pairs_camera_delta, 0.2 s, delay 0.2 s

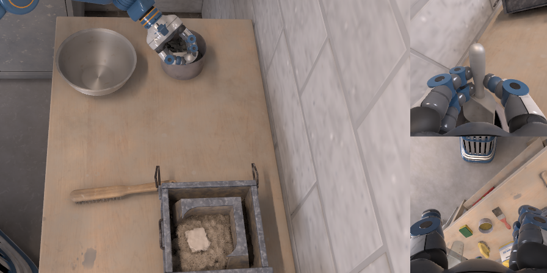R -438 247 888, -12 50 86, 64 -62 45, 115, tips 0 -72 116, 15 70 117, -15 70 117. L -55 -223 1415, 68 70 24, -72 69 1, 11, tips 0 18 115, 15 -17 118, -15 -15 117. Camera 2134, 12 -50 -86

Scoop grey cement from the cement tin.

R: position x=+0 y=+0 z=+0 | L: position x=+0 y=+0 z=+0 rotation rx=+0.1 ry=+0.0 rz=+0.0 grip=-11 thumb thumb_x=+0 thumb_y=-14 thumb_z=-9 index index_x=+0 index_y=+14 index_z=-7 middle middle_x=+0 middle_y=+11 middle_z=-6
